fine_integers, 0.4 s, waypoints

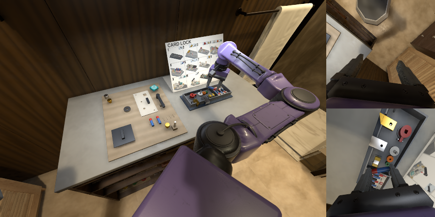R 203 -700 85, 0 1 -100, 100 5 0, 49. L 408 190 228, 0 0 -100, 0 100 0, 94. Base. Head -53 49. Camera 97 -62 551, 39 -52 -76, -80 -60 0
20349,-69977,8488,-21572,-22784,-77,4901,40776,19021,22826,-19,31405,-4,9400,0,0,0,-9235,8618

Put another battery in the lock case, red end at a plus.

17371,-75988,5488,-27163,-15835,-15,3903,40764,19103,22761,-25,31406,-9,9400,2,1,-1,-9178,8614
